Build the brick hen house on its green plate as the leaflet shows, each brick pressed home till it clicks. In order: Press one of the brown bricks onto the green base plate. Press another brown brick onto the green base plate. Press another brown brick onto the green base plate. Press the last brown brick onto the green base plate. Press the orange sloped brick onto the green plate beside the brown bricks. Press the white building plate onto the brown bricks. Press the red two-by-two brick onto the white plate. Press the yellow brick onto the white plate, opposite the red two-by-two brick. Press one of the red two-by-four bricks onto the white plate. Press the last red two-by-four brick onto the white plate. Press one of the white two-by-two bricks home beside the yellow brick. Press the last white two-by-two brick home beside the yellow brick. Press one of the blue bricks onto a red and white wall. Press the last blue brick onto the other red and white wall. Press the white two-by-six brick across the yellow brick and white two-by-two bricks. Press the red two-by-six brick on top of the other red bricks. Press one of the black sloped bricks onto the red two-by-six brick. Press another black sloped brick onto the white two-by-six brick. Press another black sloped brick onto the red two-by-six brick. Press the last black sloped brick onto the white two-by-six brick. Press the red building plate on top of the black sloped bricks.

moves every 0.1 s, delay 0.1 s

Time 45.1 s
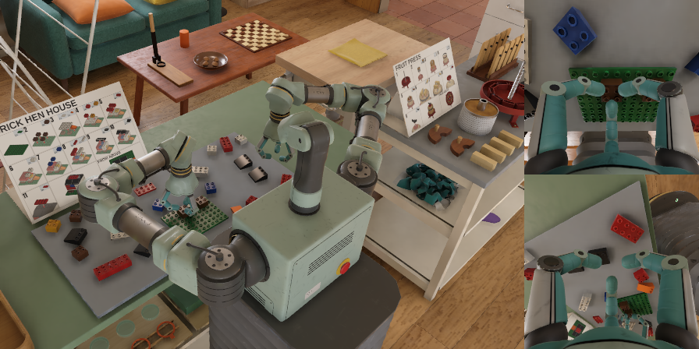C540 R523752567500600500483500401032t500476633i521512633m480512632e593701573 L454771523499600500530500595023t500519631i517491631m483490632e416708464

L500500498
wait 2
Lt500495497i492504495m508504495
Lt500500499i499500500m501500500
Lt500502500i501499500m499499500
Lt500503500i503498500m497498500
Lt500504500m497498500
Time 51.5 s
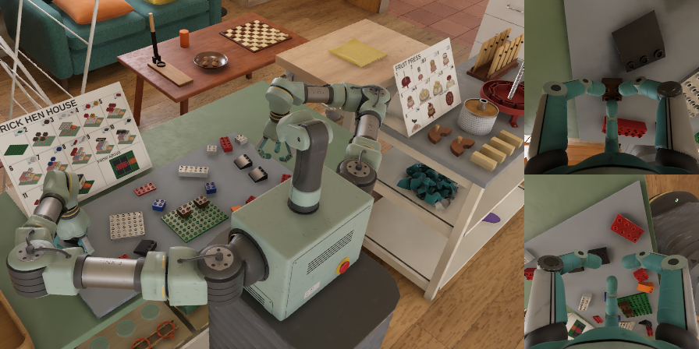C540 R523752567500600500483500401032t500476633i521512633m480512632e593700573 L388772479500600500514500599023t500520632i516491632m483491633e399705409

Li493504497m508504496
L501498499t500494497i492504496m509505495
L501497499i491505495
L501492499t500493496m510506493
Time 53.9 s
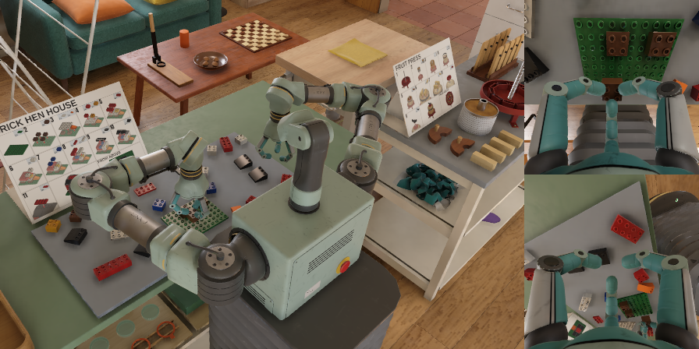C540 R523752568500600500483500401032t500476633i521512633m480512632e593700573 L465762511500600500529500596022t500519633i516491633m483491633e415704462

hold
hold
L500499498
hold
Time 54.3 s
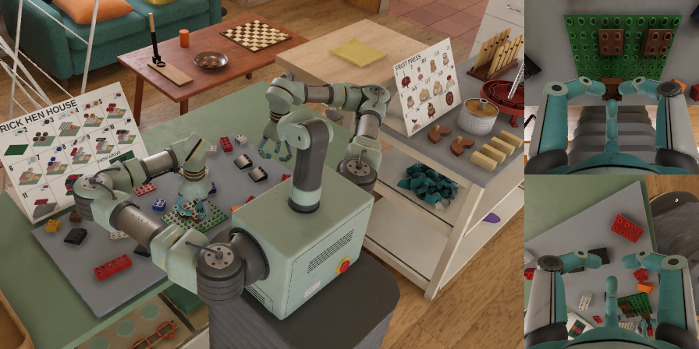C540 R523752567500600500483500401032t500476633i521512633m480512632e593700573 L465763511500600500529500596022t500519633i516491633m483491633e415705462

hold
hold
hold
L499499498
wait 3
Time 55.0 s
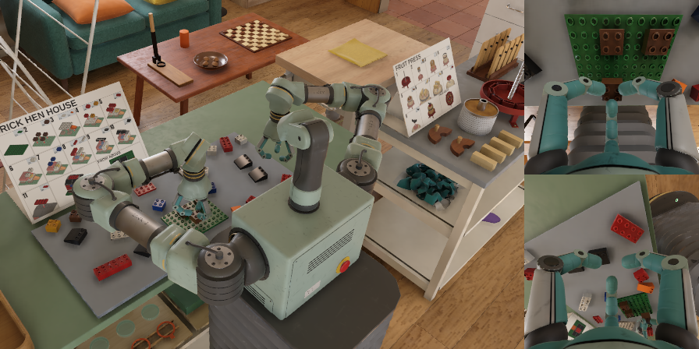C540 R523752567500600500483500401032t500476633i521512633m480512632e593700573 L465763511500600500529500596022t500519633i516491633m483491633e415704462

L500500498501499502500
L500502498502499503500
L500505498502499503500
L500508498
L500510498
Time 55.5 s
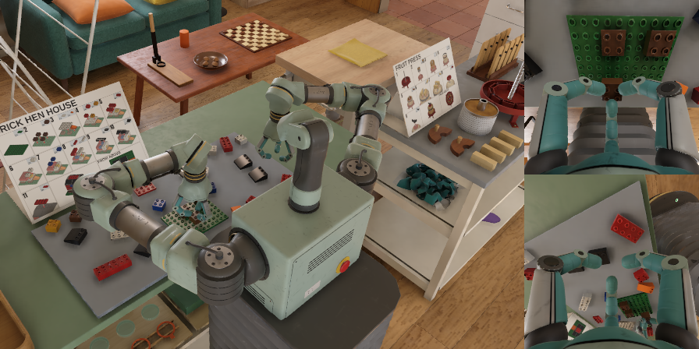C540 R523752567500600500483500401032t500476633i521512633m480512632e593700573 L465764511497600502528499596022t500519633i516491633m483491633e415705462

L500509499
L500507499
L500505499
hold
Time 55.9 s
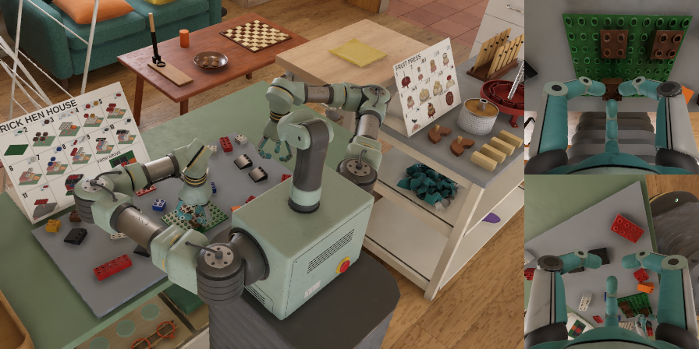C540 R523752567500600500483500401032t500476633i521512633m480512632e593700573 L465768511497600502528499596022t500519633i516491633m483491633e415707462

hold
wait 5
L501499499
hold
L501500499
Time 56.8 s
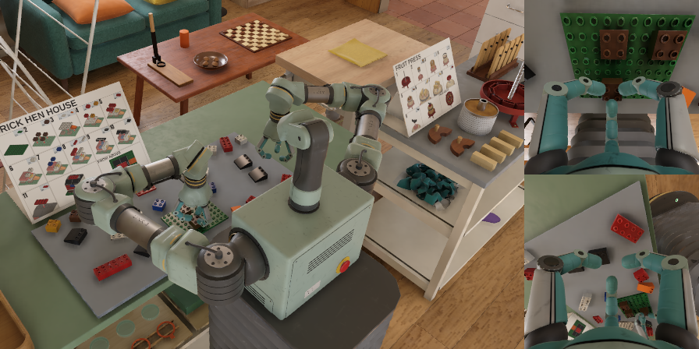C540 R523752567500600500483500401032t500476633i521512633m480512632e593700573 L465769511497600502528499596022t500519633i516491633m483491633e415707462

L500501499
hold
L500501499
hold
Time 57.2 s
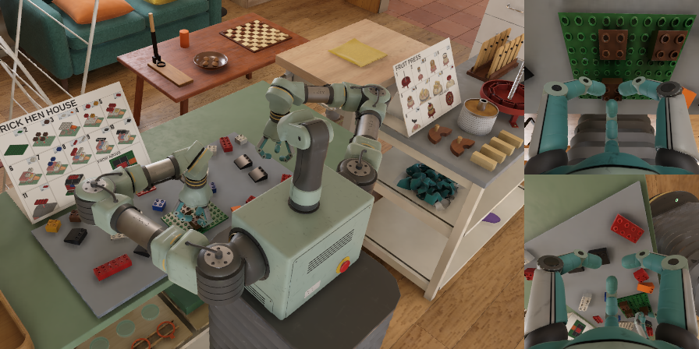C540 R523752567500600500483500401032t500476633i521512633m480512632e593700573 L465769511497600502528499596022t500519633i516491633m483491633e415708462

L500501498
L500505498
L500510498
L500512498
L500512498
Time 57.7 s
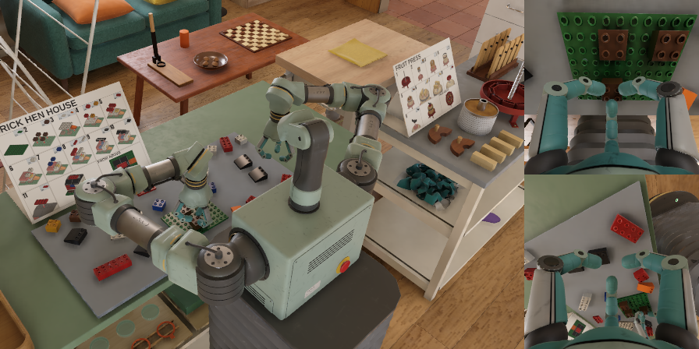C540 R523752567500600500483500401032t500476633i521512633m480512632e593700573 L465770511497600502528499596022t500519633i516491633m483491633e415708462

L500513498500500500500
hold
L500513498
L500512498
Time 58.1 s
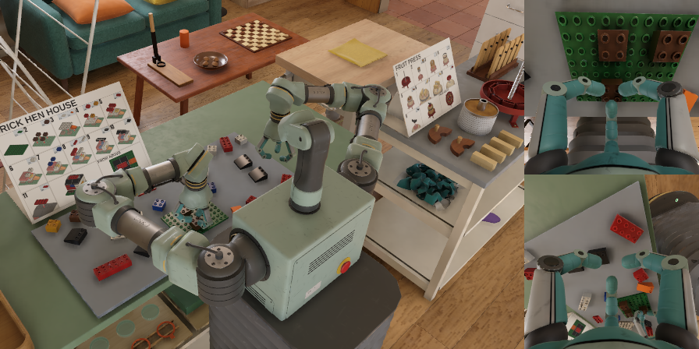C540 R524752567500600500483500401032t500476633i521512633m480512632e593700573 L465771511497600503527498596023t500519631i517491632m483490631e415709462

L500509498
L500506498
L500503498
L500501498
L500500498
hold
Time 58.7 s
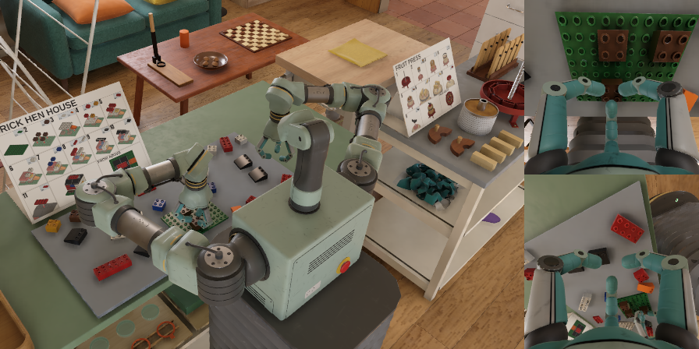C540 R523752568500600500483500401032t500476633i521512633m480512632e593700573 L465771511497600503528498596023t500519632i516491632m483490632e415709462

hold
Lt500492496i488507493m512507493
Lt500497499i496502498m504502498
Lt500501500i501500500m499500500
Lt500502500i502499500m498499500
Lt500504500i503498500m497498500
Li503498500m497498500
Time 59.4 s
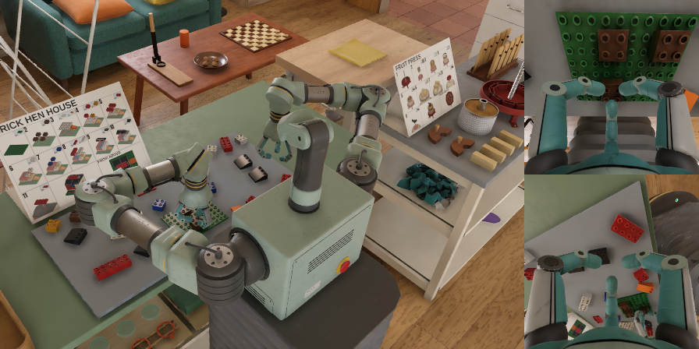C540 R523752567500600500483500401032t500476633i521512633m480512632e593700573 L465771511497600502528498596024t500521632i517490632m482490632e415709462

Lm497498501
Lm497498501
Lm497498501
L500498498m497498501
L500496498m497498502
L500492499m497498502
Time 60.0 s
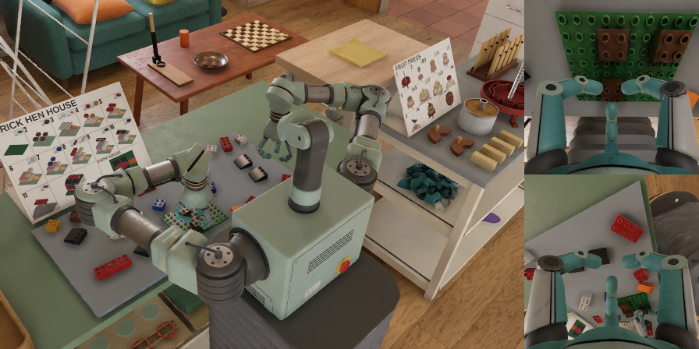C540 R523752567500600500483500401032t500476633i521512633m480512632e593700573 L465771511497600502528499596031t500524632i520489632m479488632e415709462

L500487499i501499501m500500501
L500480499
L501475498499500499500
L500475499
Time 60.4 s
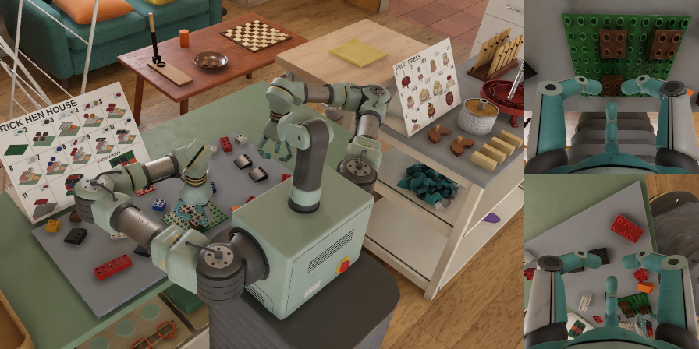C540 R523752567500600500483500401032t500476633i521512633m480512632e593700573 L465766511497600502528499596032t500524632i520488633m478488633e415706462

L500479499499499498500
L500487499499499498500
L500492499499500498500
hold
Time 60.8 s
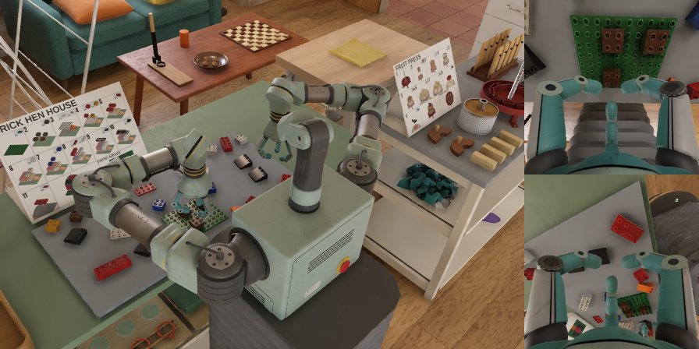C540 R523752567500600500483500401032t500476633i521512633m480512632e593700573 L465760511499600501527499596032t500524632i520488633m479488633e415702462

hold
hold
B500500499
B500500489
B500500471
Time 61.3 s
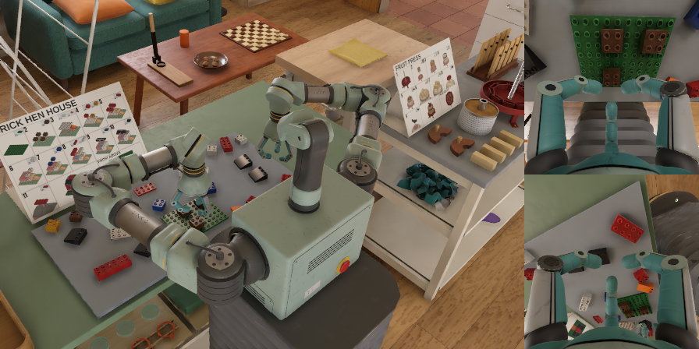C540 R524752567500600500483500402032t500476633i521512633m480512632e593700573 L465760511500600501528500596032t500524632i520488633m479488633e415701462

B500500454
B500500448
B500500454
B500500470
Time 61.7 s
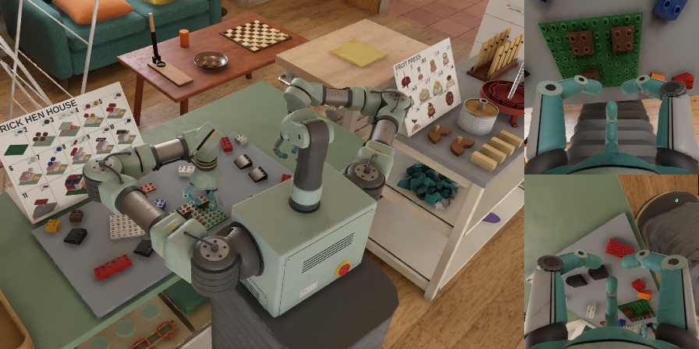C540 R541752568500600500470500405032t500476633i521512633m480512632e611700564 L476760520500600500540500592032t500524632i520488633m479488633e419701478

hold
hold
hold
hold
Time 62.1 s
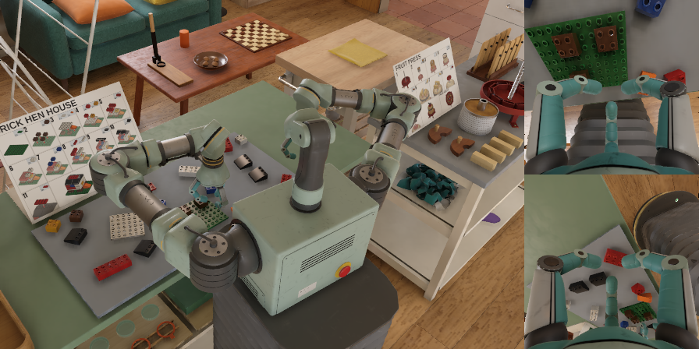C540 R543752568500600500468500405032t500476633i521512633m480512632e613700563 L477760521500600501542500591032t500524632i520488633m479488633e420701480

hold
L494494498500502500500
L485491498500504500500
L470488497500506500500
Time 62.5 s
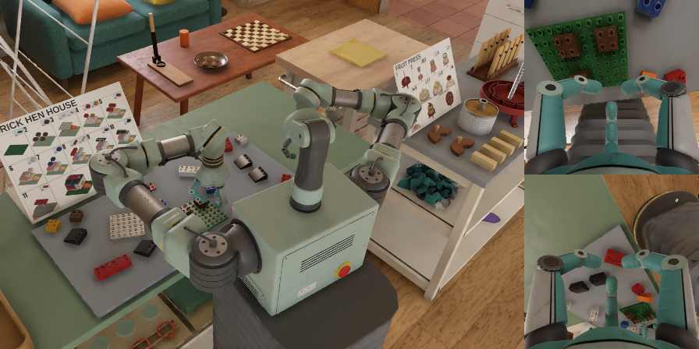C540 R544752568500600500468500405032t500476633i521512633m480512632e613700563 L476759521500600500543500590032t500524632i520488633m479488633e420701480

L458490496500508500500
L444491495500510500500
L435494494500511500500
L429495494500511500500
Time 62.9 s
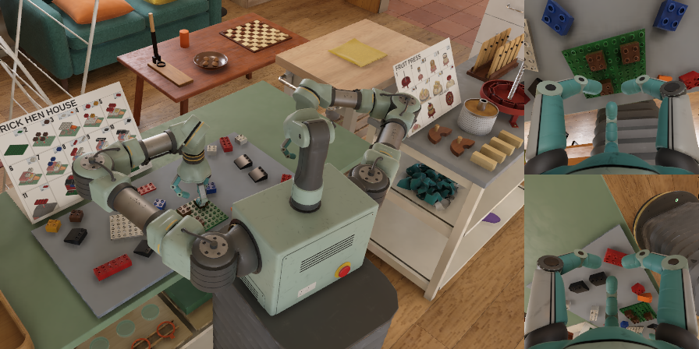C540 R543752568500600500468500405032t500476633i521512633m480512632e613700563 L461756520500600500552500585032t500524632i520488633m479488633e413697472

L428497494500511500500
L427499494500511500500
L428500495500512501500
L428501495500512501500
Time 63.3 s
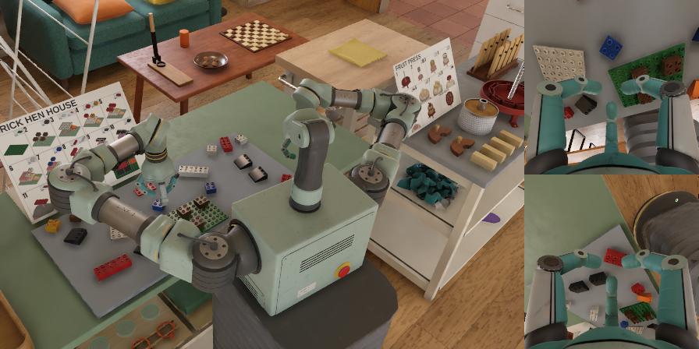C540 R543752568500600500468500405032t500476633i521512633m480512632e613700563 L433755518501600500564500577032t500524632i520488633m479488633e403694454

L428502495500512501500
L428504494501511500500
L428505494501511500500
L428507494501511500500
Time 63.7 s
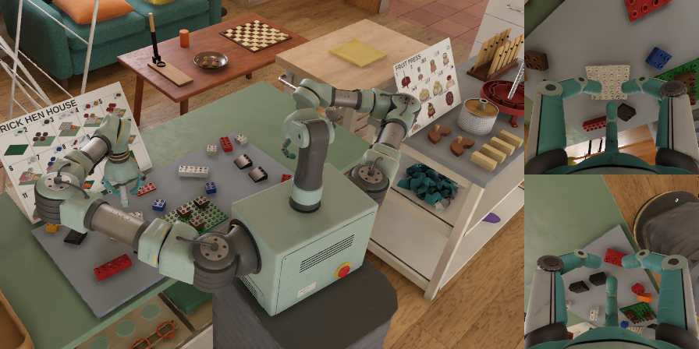C540 R543752568500600500468500405032t500476633i521512633m480512632e613700563 L411757517501600500573500568032t500524632i520488633m479488633e401693448

L429509495500512501500
L436511495500511501500
L445513496500511501500
L458514496500509501500
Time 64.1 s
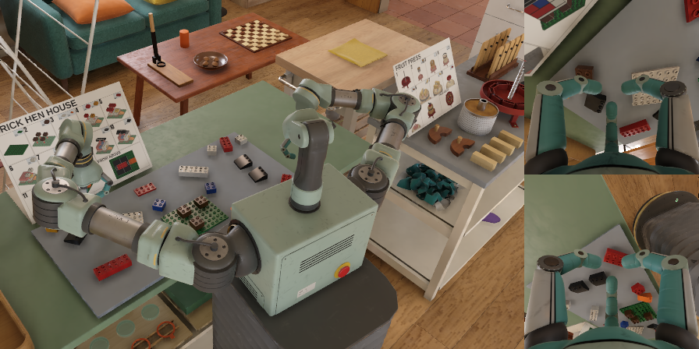C540 R543752568500600500468500405032t500476633i521512633m480512632e613700563 L384761515501600500582499557032t500524632i520488633m479488633e400695446

L471515497500507501500
L484512498
L493508499
L498503499500501501500
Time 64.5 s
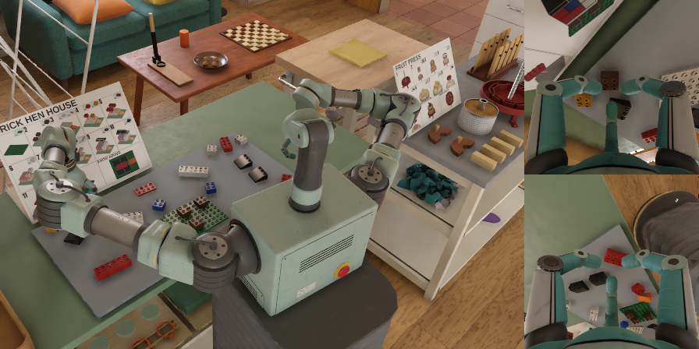C540 R543752568500600500468500405032t500476633i521512633m480512632e613700563 L376766514501600500586500551032t500524632i520488633m479488633e400698448

hold
L501499499
hold
hold
hold
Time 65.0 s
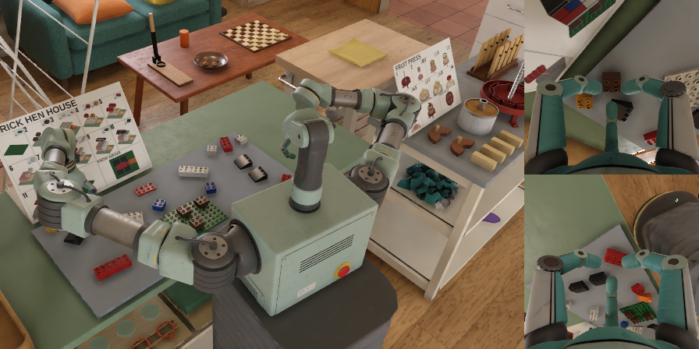C540 R543752568500600500468500405032t500476633i521512633m480512632e613700563 L376766515500600500586500551032t500524632i520488633m479488633e400698448

hold
L502498499
hold
hold
L501499499
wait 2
L500505498
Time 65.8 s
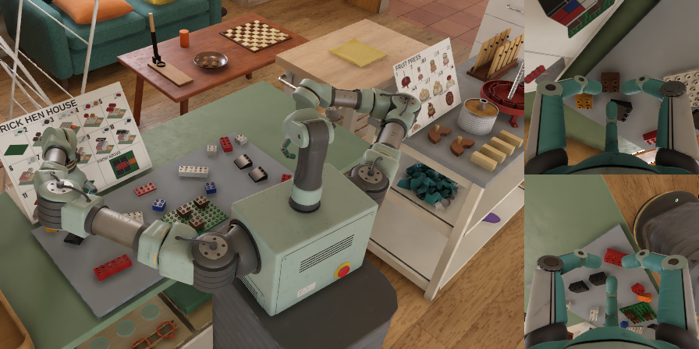C540 R543752568500600500468500405032t500476633i521512633m480512632e613700563 L376766515500600500586500551032t500524632i520488633m479488633e400698448

L499511497501500500500
L499515497
L499513498
L500508499
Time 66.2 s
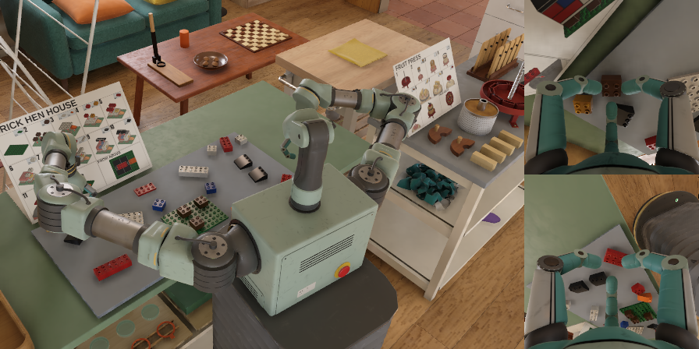C540 R543752568500600500468500405032t500476633i521512633m480512632e613700563 L376770514500600500586500551032t500524632i520488633m479488633e400700448

L501504499
hold
hold
hold
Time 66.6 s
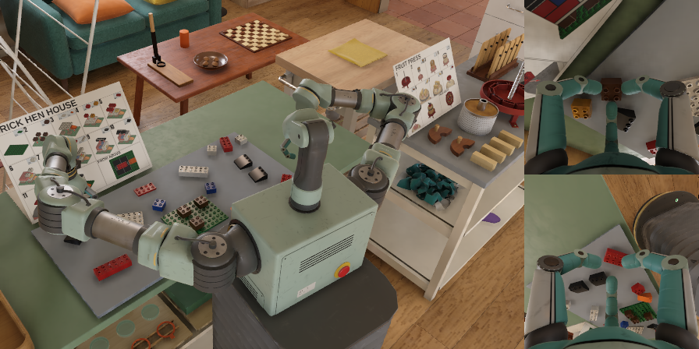C540 R543752568500600500468500405032t500476633i521512633m480512632e613700563 L376772514500600501586500551032t500524632i520488633m479488633e400702448

Lt500496501i496502500m504502500
Lt500495501i495503500m505503500
L501500499t500495500
Lt500496500i495503500m505503500
Lt500501499i499501499m501501499
Lt500498498i495503497m506503496
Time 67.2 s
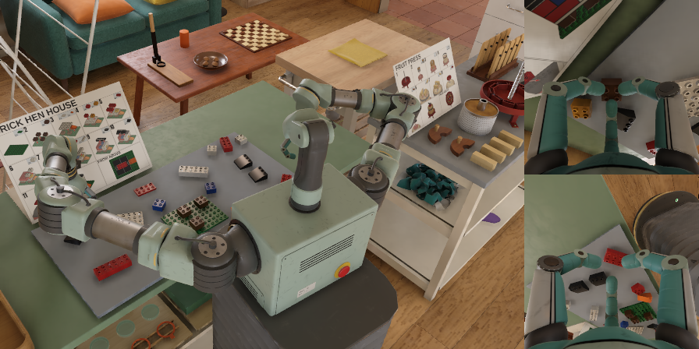C540 R543752568500600500468500405032t500476633i521512633m480512632e613700563 L376772514500600501586500551023t500519633i516490634m483490634e400702448

Li495503496
hold
Lt500497498i494503497m507503496
Lt500496498i494503496m508504495
Li493504496
L500498498t500495497i492504495m509505494
L501495498
L501489498500499500500t500494497i491505495m511505493
L504482499500498500500i490505494m511506492
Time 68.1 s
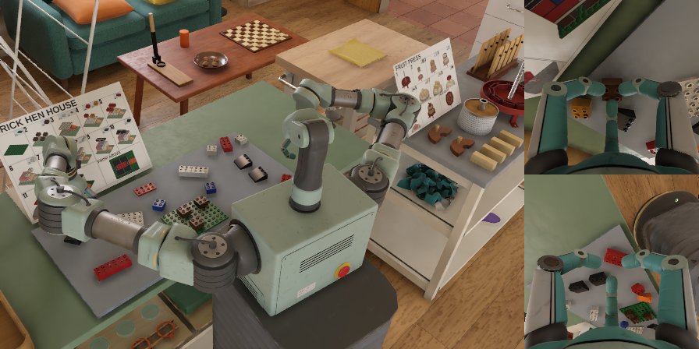C540 R543752568500600500468500405032t500476633i521512633m480512632e613700563 L376772514500600500586500551022t500519632i516491632m483491633e400701448

L515477500500495500500t500493496i489506493m512506491
L529476501500492500500
L546478502500489500500t500492495i488506492m513507490
L557481503500488500500
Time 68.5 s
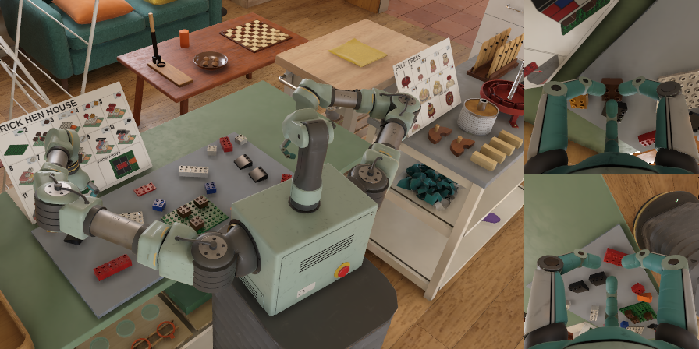C540 R543752568500600500468500405032t500476633i521512633m480512632e613700563 L380766514500600500583500555022t500519632i516491632m483490633e400698446

L564485504500487500500t500491495i486507491m515508490
R500499499 L566488504500487499500e502500506
L567491504500487499500t500490494i486508490m515509488
L567494503500487499500
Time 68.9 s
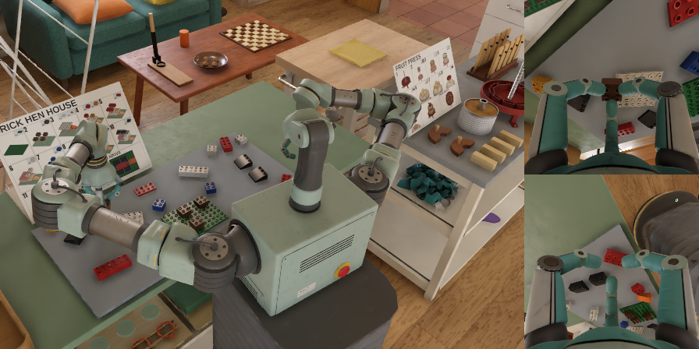C540 R543752568500600500468500405032t500476633i521512633m480512632e613700563 L401760516499600501574500567022t500519632i516491633m483491633e400694445

L567495504500488500500
L567496503500488499500
L567497504500488499500
L566498503500487499500
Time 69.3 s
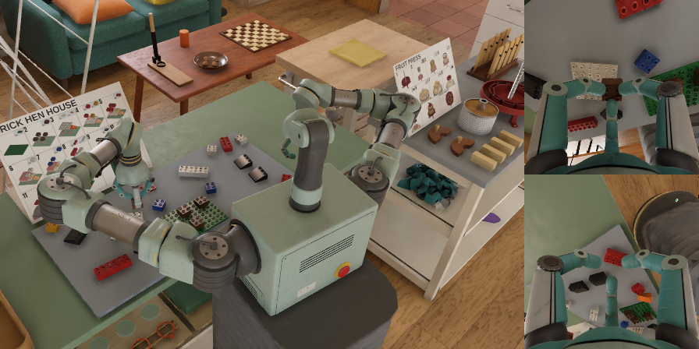C540 R543752568500600500468500405032t500476633i521512633m480512632e613700563 L424758518499600501564500577022t500519633i516491633m483491633e402695451

L567499504500487499500
L567500503500487500500
L567502504500487500500
L565503503500487500500
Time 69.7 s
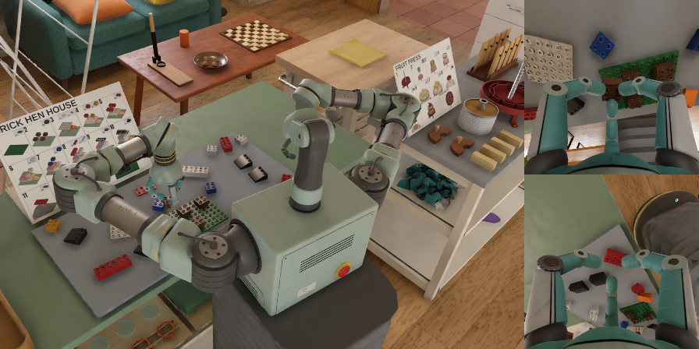C540 R543752568500600500468500405032t500476633i521512633m480512632e613700563 L447758520500600501551500586022t500519633i516491633m483491633e407697462

L560504503500487499500
L553506502500488499500
L542507501500490499500
L530508501500492499500
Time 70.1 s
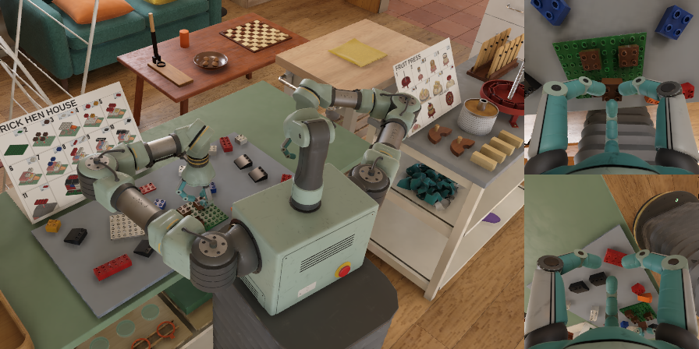C540 R543752568500600500468500405032t500476633i521512633m480512632e613700563 L469760521500600500537500593022t500519633i516491633m483491633e416700476

L517507500
L508505499500497500500
L503502499
hold
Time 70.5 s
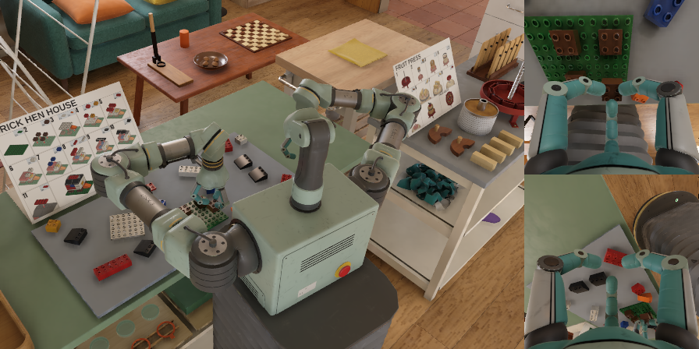C540 R543752568500600500468500405032t500476633i521512633m480512632e613700563 L477763522500600500530500595022t500519633i516491633m483491633e420703481

hold
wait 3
L499499498
L498499498
hold
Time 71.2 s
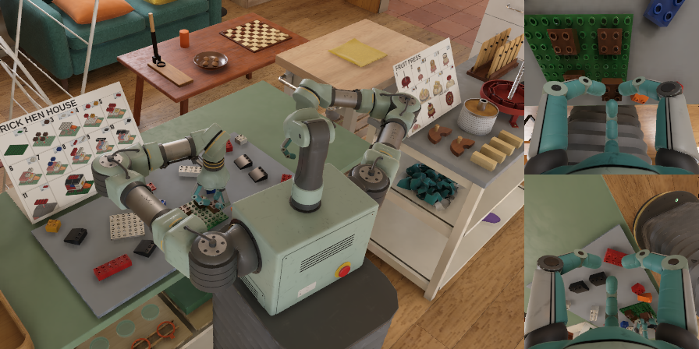C540 R543752568500600500468500405032t500476633i521512633m480512632e613700563 L477763522500600500529500596022t500519633i516491633m483491633e420704481

L499499498
Li485507490
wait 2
L500500498502499501500
L499502498503498501500
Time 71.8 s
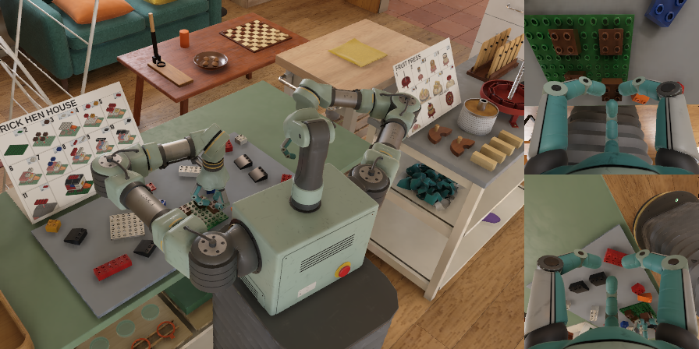C540 R543752568500600500468500405032t500476633i521512633m480512632e613700563 L477763522500600500529500596022t500519633i516491633m483491633e420704481

L499506498
L499509498
L500510498
L500509499
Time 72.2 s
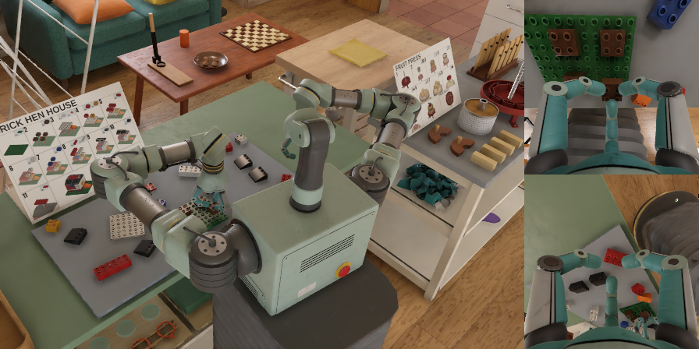C540 R543752568500600500468500405032t500476633i521512633m480512632e613700563 L477765522499600502528498596022t500519633i516491633m483491633e420705480

L500507499
L500505499
hold
hold
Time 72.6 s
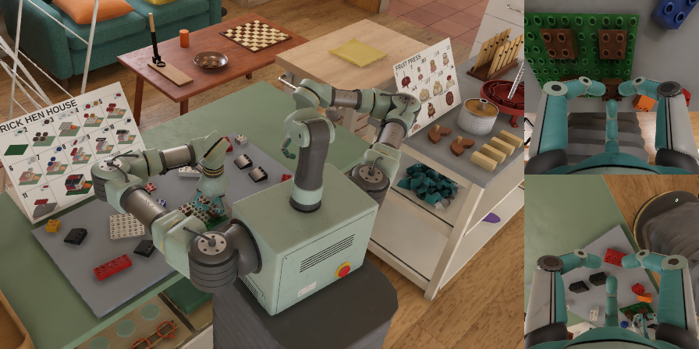C540 R543752568500600500468500405032t500476633i521512633m480512632e613700563 L477768522499600502528498596022t500519633i516491633m483491633e420707480

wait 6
L500500499e500504500
Le500505500
L500501499
L499500498
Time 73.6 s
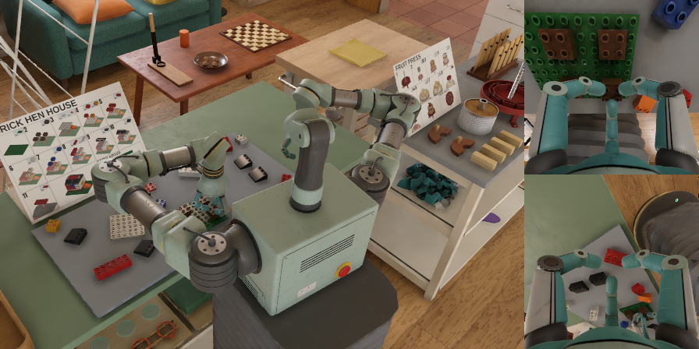C540 R543752568500600500468500405032t500476633i521512633m480512632e613700563 L477769522499600503528498596022t500519633i516491633m483491633e420708480

L499501498
hold
L500501499
L500505499
